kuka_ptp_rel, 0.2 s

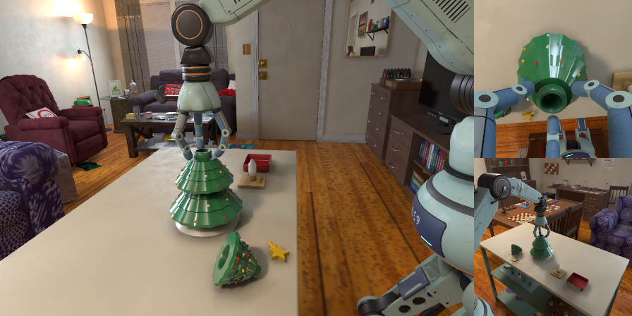R joints -5 31 78 -1 62 133, 560 50 980, 0 0 -100, -62 -79 0, 56, tips 0 -36 147, 31 18 146, -31 18 147. Torso joints 257. Base. Camera 385 638 1176, 15 -93 -34, -99 -15 -3

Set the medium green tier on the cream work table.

PTP_REL {A1 0.00, A2 0.02, A3 -0.06, A4 0.00, A5 0.12, A6 0.00}
GRIP(53.5)
SET_thumb({thumb_x 0.0, thumb_y 3.0, thumb_z 0.0})
SET_index({index_x -2.0, index_y -1.1, index_z 0.0})
SET_middle({middle_x 2.6, middle_y -1.2, middle_z 0.6})
